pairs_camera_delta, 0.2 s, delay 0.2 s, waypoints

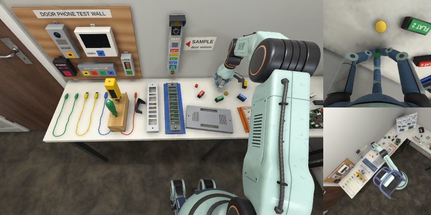R 345 -136 853, 0 51 86, -99 13 -7, 12, tips 0 -13 146, 14 7 147, -12 7 146. Base. Camera 682, 0 -52 -85

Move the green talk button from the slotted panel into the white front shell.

position x=+0 y=-2 z=-3 rotation rx=+0.0 ry=+0.1 rz=-0.1 grip=-12 thumb thumb_x=+0 thumb_y=+5 thumb_z=-3 index index_x=-8 index_y=-3 index_z=-4 middle middle_x=+7 middle_y=-5 middle_z=-4 | base forward=+0 left=+0 turn_left=+0.0
